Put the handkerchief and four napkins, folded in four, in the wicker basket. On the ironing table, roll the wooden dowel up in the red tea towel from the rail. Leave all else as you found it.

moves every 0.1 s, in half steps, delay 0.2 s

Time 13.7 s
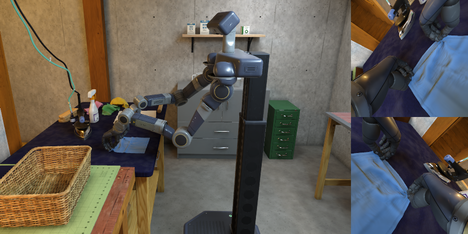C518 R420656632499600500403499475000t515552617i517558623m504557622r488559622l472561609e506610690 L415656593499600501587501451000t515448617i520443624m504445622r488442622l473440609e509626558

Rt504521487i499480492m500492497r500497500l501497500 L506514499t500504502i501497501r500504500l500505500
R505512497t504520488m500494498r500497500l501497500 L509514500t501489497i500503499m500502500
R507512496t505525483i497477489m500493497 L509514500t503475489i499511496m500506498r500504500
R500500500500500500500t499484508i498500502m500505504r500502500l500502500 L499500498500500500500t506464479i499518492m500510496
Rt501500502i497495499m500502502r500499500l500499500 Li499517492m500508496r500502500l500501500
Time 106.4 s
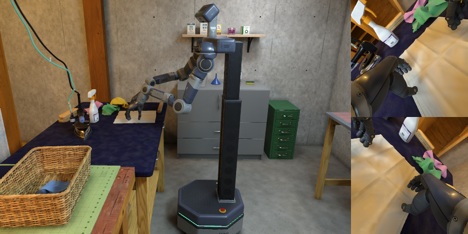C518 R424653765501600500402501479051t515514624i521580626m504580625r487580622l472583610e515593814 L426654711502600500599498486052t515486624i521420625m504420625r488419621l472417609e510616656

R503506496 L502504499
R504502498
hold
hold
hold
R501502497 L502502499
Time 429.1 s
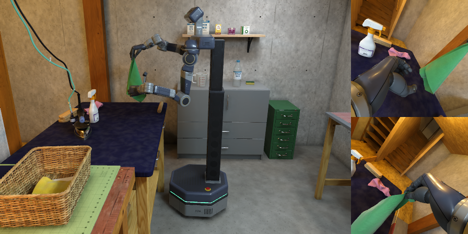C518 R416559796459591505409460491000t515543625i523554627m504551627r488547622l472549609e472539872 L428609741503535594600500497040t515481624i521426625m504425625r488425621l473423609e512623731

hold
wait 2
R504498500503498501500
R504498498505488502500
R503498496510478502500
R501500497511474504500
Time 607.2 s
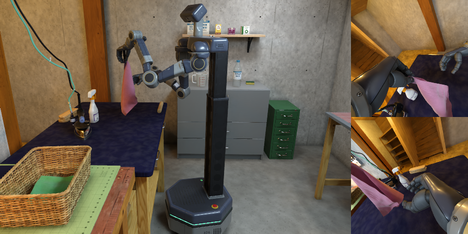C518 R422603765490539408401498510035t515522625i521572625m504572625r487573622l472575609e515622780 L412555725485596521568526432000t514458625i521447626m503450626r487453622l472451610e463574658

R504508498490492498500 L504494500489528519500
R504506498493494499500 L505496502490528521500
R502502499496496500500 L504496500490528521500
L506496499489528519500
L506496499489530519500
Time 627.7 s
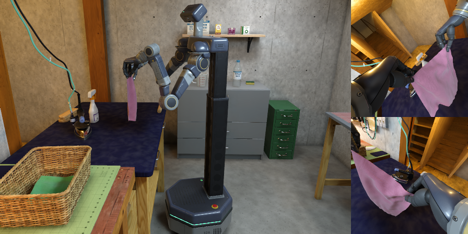C518 R424584712499589455406484470000t513539625i521548625m503548626r487547622l472549609e466593800 L431567658471593521584536459000t514458625i521447626m503450626r487453622l472451610e491601628

R505484484512502507500 L511518477506474490500
R504484485512502507500 L510518479506476490500
R506486486512500505500 L508516480505476491500
R505488487512500505500 L509516482505478491500
R503488487510502506500 L510514484505480491500
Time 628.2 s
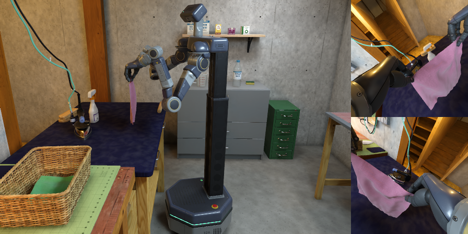C518 R424580707492594466407481469000t513539625i521548625m503548626r487547622l472549609e457584795 L434573651475595520595528484000t515458625i521447626m504450626r487453622l472451610e494604628

R504488489510502506500 L508514485505480493500
R505488491509500505500 L505512488504482494500
R505490491506500504500 L506510490502486495500
R504494496504502503500 L504506496501492497500
hold
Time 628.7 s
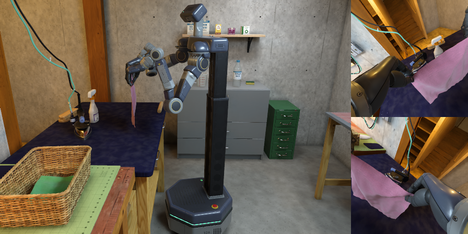C518 R425577705488596475407480468000t513539625i521548625m503548626r487547622l472549609e451577791 L435577646478596520598521503000t515458625i521447626m504450626r487453622l472451610e496606629

hold
hold
hold
hold
R501500502 L502498504
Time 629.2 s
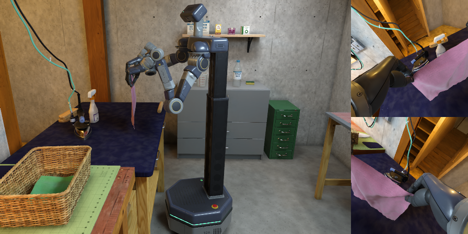C518 R425577704486596476407479469000t513539625i521548625m503548626r487547622l472549609e450577790 L435577646479596520598521506000t515458625i521447626m504450626r487453622l472451610e497606629

hold
R501500502
hold
L503498501
hold
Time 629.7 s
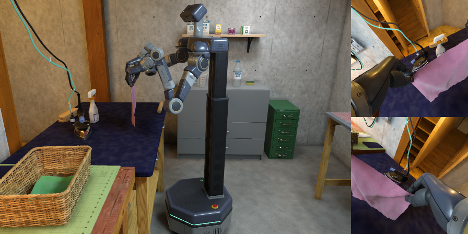C518 R424577704487596476407479469000t513539625i521548625m503548626r487547622l472549609e450577790 L435577646479596520598521506000t515458625i521447626m504450626r487453622l472451610e496606629

hold
hold
B498501497
B489504485
B477509467
B467514452
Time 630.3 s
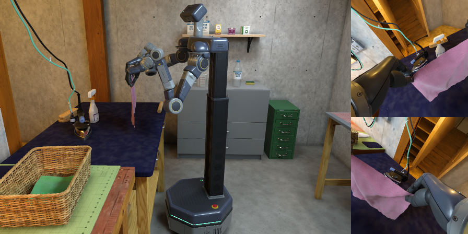C518 R425578706487596476407480471000t513539625i521548625m503548626r487547622l472549609e454577792 L435578648479596520598520504000t515458625i521447626m504450626r487453622l472451610e497606630

B462517446
B463516449
L500500496502500499500 B470512459
B483507476
hold
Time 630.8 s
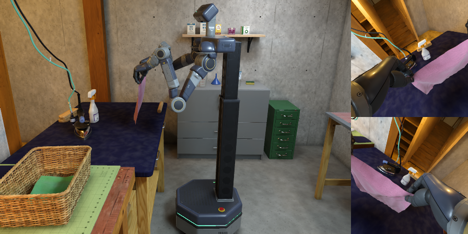C518 R448576723481596479403478488000t513539625i521548625m503547626r487547622l472549609e489577802 L447576663483596524597521486000t515457625i521447626m504450626r487453622l472451610e501606635

hold
hold
hold
hold
hold
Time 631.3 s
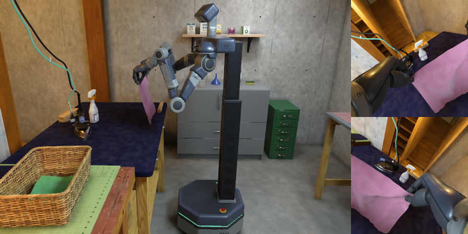C518 R446578724482596479403480489000t514539625i521548625m503547626r487547622l472549609e491577802 L444578665484596524597520484000t514457625i521447626m503450626r487453622l472451610e501606635

hold
hold
L496502502
R501500502
L504498500
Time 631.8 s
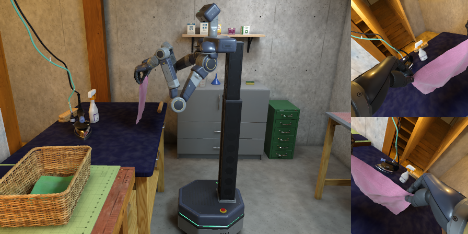C518 R447577724482596480403479489000t514539625i521548625m503547626r487547622l472549609e491577802 L446577664484596524597520485000t514457625i521447626m503450626r487453622l472451610e502606635

hold
hold
hold
hold
hold
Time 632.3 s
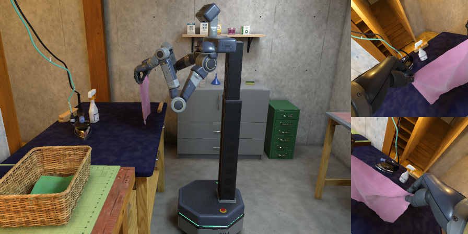C518 R448577724482596479403479489000t514539625i521548625m503547626r487547622l472549609e491577802 L446577664484596524597520485000t514457625i521447626m503450626r487453622l472451610e502606635

hold
hold
hold
hold
hold
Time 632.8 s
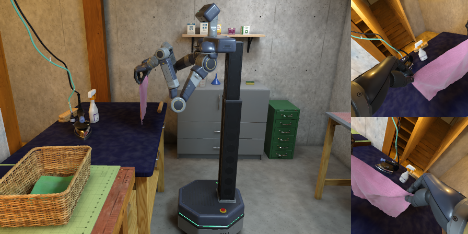C518 R448577724482596479403479489000t514539625i521548625m503547626r487547622l472549609e491577802 L446577664484596524597520485000t514457625i521447626m503450626r487453622l472451610e502606635

hold
hold
hold
hold
hold
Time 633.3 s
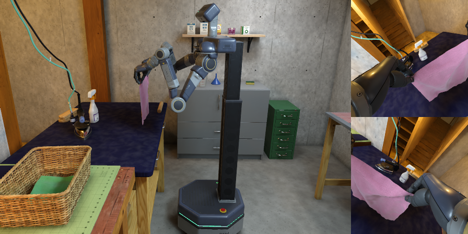C518 R448577724482596479403479489000t514539625i521548625m503547626r487547622l472549609e491577802 L446577664484596524597520485000t514457625i521447626m503450626r487453622l472451610e502606635

hold
hold
hold
hold
hold
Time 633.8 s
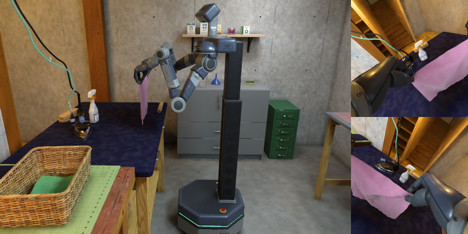C518 R448577724482596479403479489000t514539625i521548625m503547626r487547622l472549609e491577802 L446577664484596524597520485000t514457625i521447626m503450626r487453622l472451610e502606635

hold
hold
hold
hold
hold
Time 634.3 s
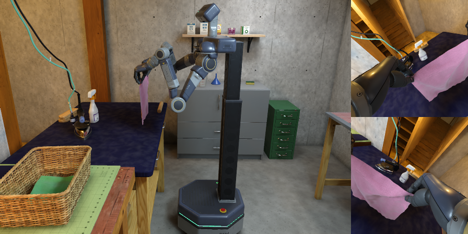C518 R448577724482596479403479489000t514539625i521548625m503547626r487547622l472549609e491577802 L446577664484596524597520485000t514457625i521447626m503450626r487453622l472451610e502606635

hold
hold
hold
hold
R522500500 L522498500e507500488
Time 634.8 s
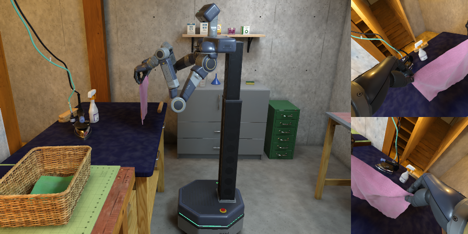C518 R448577724482596479403479489000t514539625i521548625m503547626r487547622l472549609e491577802 L446577664484596524597520485000t514457625i521447626m503450626r487453622l472451610e502606635

R540500500502500499500 L539500498497500499500e514500475
R543502501502498499500 L543502497496502500500e518500473
R538504499502498499500 L537504498e518502473
R530506501 L529506499497502499500e516502479
R522508500502498499500 L524508499e515502486
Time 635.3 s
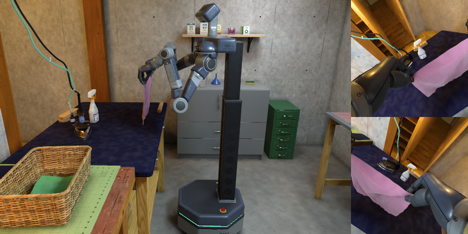C518 R456578724482596480403480489000t513539625i521548625m503547626r487547622l472549609e492578802 L454578664484596522597520484000t514457625i521447626m503450626r487453622l472451610e505606629

R519510502504498498500 L520510499497502499500e514504488
R516510501 L516510501497502499500e515504490
R513512500 L512510501497502499500e515504490
R510514502501498497500 L509512500497502499500e515504490
R507514501 L508514498497502499500e516506492
